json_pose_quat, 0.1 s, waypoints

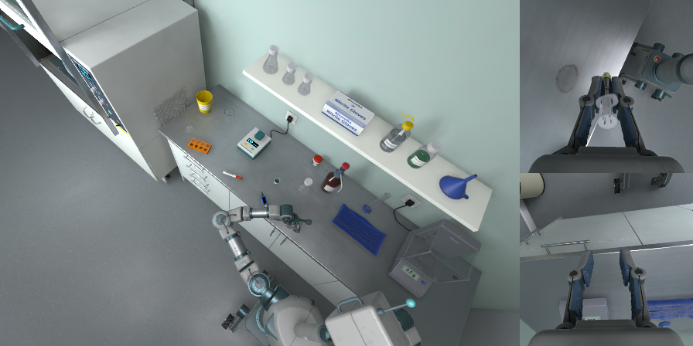R 292 -295 170, 0 0 -100, 7 100 0, 36. L 402 240 144, 18 -46 -87, -93 -38 1, 13. Base. Camera -96 292 1502, 41 21 -89, 63 -77 11
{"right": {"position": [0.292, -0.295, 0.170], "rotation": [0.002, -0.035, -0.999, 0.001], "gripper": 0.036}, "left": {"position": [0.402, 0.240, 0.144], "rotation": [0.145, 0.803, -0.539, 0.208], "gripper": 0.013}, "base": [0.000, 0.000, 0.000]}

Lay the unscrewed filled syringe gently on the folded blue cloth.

{"right": {"position": [0.291, -0.294, 0.170]}, "left": {"position": [0.458, 0.184, 0.136], "rotation": [0.155, 0.797, -0.536, 0.233], "gripper": 0.009}}
